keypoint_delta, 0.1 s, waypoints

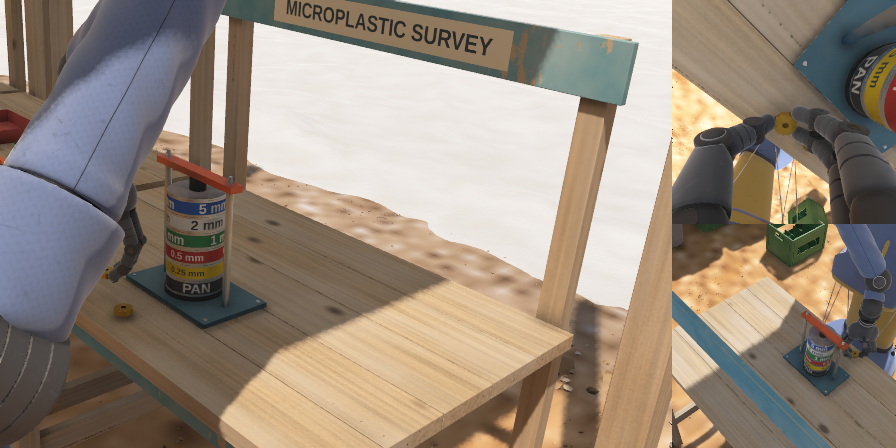R -352 592 1249, 0 100 0, 100 0 -10, 20, tips 0 -23 176, 15 19 177, -15 22 178. Base. Camera 652, 3 36 93, 100 -9 0

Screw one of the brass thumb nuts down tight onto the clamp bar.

R501456501512500499484500502t500511497i500493497m500490497 B500500500
